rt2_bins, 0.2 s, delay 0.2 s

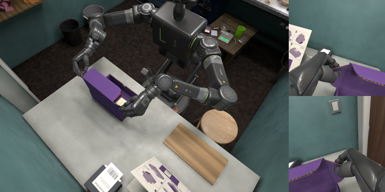R 641 -143 1049, 48 63 -62, 85 -51 14, 0, tips 16 42 124, 21 54 126, 5 53 124, -12 51 122, -28 51 109. L 639 139 1049, 47 -63 -62, -85 -51 -14, 0, tips 16 -41 123, 22 -52 125, 4 -51 125, -13 -50 122, -28 -49 110. Base. Camera 865 450 1804, -39 -32 -86, -67 74 2

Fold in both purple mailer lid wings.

0 120 135 128 129 129 107 255 127 124 131 129 130 129 128 129 129 128 129 128 128 128 128 121 121 128 128 128 149 255 126 132 131 128 125 130 128 126 129 128 128 128 128 128 128 128 128 128
